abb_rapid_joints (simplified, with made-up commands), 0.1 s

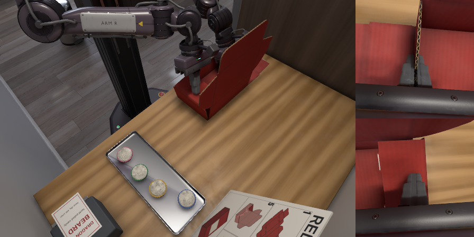R joints 15 14 -62 88 17 -82 43, 430 -26 904, 33 -18 -93, 0 -98 19, 0. L joints -16 8 -14 88 5 -41 12, 436 192 821, 50 0 -87, -1 -100 0, 2. Torso joints 933. Base. Camera 744 -379 1448, -42 36 -84, 69 72 -4
T_ROB_R: MoveAbsJ [15.1,13.7,-62.2,87.9,16.5,-82.4,43.1], v10, fine, tool0;
T_ROB_R: g_MoveTo 0.0;
T_ROB_L: MoveAbsJ [-15.8,8.3,-13.5,87.6,5.0,-41.3,11.7], v10, fine, tool0;
T_ROB_L: g_MoveTo 2.4;
Set_torso [932.5];
Set_base [0.0,0.0,0.0];

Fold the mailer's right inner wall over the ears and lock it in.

T_ROB_R: MoveAbsJ [16.3,13.5,-63.8,87.4,17.0,-83.5,43.6], v80, fine, tool0;
T_ROB_R: g_MoveTo 40.0;
T_ROB_L: MoveAbsJ [-15.5,8.1,-13.8,85.7,5.3,-39.7,11.7], v80, fine, tool0;
T_ROB_L: g_MoveTo 0.0;
Set_torso [931.7];
Set_base [-0.1,0.1,0.0];
